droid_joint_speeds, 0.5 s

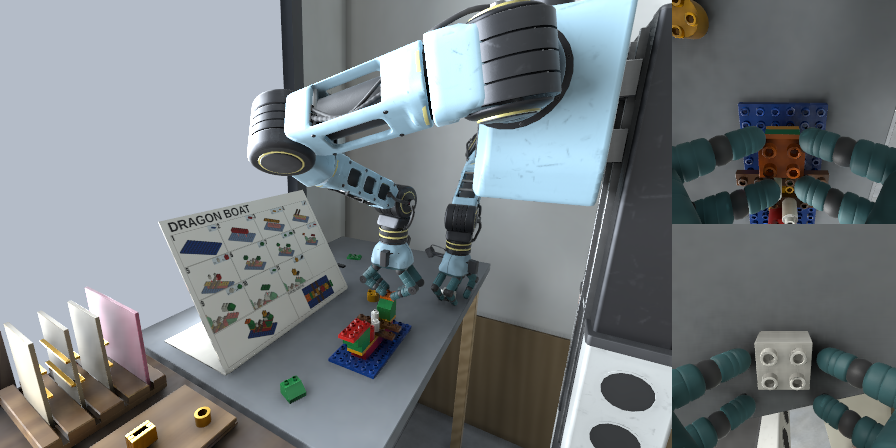R joints 53 58 -121 131 -151 64 20, 191 -193 -1, 0 0 -100, -28 -96 0, 41, tips 19 -28 113, 19 29 113, -19 28 113, -19 -28 113. L joints 79 14 -118 113 -114 67 -72, 282 6 67, 0 0 -100, -100 -1 0, 20, tips 19 17 108, 19 -19 109, -19 -10 104, -19 15 108. Torso joints 756. Base. Camera 11 646 421, 52 -81 -26, -84 -54 0

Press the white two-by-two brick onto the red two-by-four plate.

[0.00, 0.00, 0.00, 0.00, 0.00, 0.00, 0.00, 0.78, 0.000, 0.016, -0.008, 0.000, -0.017, -0.007, 0.000, -0.016, -0.008, 0.000, 0.016, -0.008, 0.00, 0.00, 0.00, 0.00, 0.00, 0.00, 0.00, 0.96, 0.000, 0.016, 0.010, 0.000, -0.027, 0.019, 0.000, -0.001, 0.002, 0.000, 0.018, 0.010, 0.000, 0.000, 0.000, 0.000]
